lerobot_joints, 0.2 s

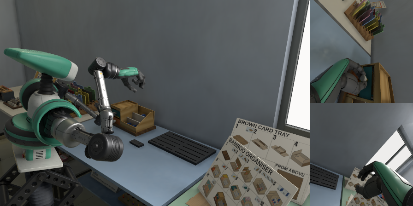R joints 79 73 -9 135 74 -98 46, 399 -268 1255, 50 0 -87, 87 1 50, 18, tips 15 30 124, 24 63 125, 7 63 125, -10 41 66, -21 39 59. L joints 85 61 -112 107 4 -91 -123, 560 405 861, 96 28 -3, 26 -82 50, 11, tips 16 -34 125, 24 -61 125, 7 -58 125, -10 -43 56, -22 -42 51. Torso joints 217. Base. Camera -159 -1327 1605, 49 80 -33, 85 -52 1
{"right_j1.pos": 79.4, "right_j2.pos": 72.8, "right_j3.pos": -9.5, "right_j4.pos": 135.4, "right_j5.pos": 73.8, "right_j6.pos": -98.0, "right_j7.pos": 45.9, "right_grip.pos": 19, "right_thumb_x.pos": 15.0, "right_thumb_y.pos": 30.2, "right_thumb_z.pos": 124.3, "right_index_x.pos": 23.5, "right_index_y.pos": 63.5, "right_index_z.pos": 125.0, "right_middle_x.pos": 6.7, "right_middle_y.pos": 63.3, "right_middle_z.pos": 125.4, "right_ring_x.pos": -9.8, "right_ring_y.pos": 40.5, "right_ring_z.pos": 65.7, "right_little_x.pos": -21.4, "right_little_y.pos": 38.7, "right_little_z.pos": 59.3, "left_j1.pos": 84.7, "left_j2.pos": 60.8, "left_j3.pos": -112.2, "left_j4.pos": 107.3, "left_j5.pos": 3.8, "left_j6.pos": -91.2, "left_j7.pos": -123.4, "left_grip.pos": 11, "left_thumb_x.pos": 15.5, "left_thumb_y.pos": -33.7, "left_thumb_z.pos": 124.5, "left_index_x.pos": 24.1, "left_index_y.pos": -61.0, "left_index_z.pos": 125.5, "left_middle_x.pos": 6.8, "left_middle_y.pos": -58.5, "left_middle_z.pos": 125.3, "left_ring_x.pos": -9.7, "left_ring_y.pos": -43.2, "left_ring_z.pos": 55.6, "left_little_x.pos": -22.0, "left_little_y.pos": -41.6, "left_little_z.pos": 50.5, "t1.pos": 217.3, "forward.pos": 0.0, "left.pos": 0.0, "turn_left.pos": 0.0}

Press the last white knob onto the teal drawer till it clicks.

{"right_j1.pos": 79.5, "right_j2.pos": 72.7, "right_j3.pos": -9.6, "right_j4.pos": 135.4, "right_j5.pos": 73.8, "right_j6.pos": -98.0, "right_j7.pos": 45.9, "right_grip.pos": 19, "right_thumb_x.pos": 15.3, "right_thumb_y.pos": 30.9, "right_thumb_z.pos": 124.4, "right_index_x.pos": 23.6, "right_index_y.pos": 63.5, "right_index_z.pos": 125.0, "right_middle_x.pos": 6.7, "right_middle_y.pos": 62.7, "right_middle_z.pos": 125.4, "right_ring_x.pos": -9.8, "right_ring_y.pos": 40.6, "right_ring_z.pos": 65.5, "right_little_x.pos": -21.2, "right_little_y.pos": 38.6, "right_little_z.pos": 59.3, "left_j1.pos": 84.7, "left_j2.pos": 60.6, "left_j3.pos": -112.1, "left_j4.pos": 106.7, "left_j5.pos": 4.0, "left_j6.pos": -90.8, "left_j7.pos": -123.5, "left_grip.pos": 0, "left_thumb_x.pos": 19.1, "left_thumb_y.pos": -50.6, "left_thumb_z.pos": 119.2, "left_index_x.pos": 21.7, "left_index_y.pos": -48.7, "left_index_z.pos": 121.2, "left_middle_x.pos": 6.6, "left_middle_y.pos": -54.2, "left_middle_z.pos": 123.7, "left_ring_x.pos": -9.8, "left_ring_y.pos": -42.6, "left_ring_z.pos": 55.9, "left_little_x.pos": -21.7, "left_little_y.pos": -41.6, "left_little_z.pos": 50.5, "t1.pos": 217.3, "forward.pos": -0.1, "left.pos": 0.0, "turn_left.pos": 0.0}
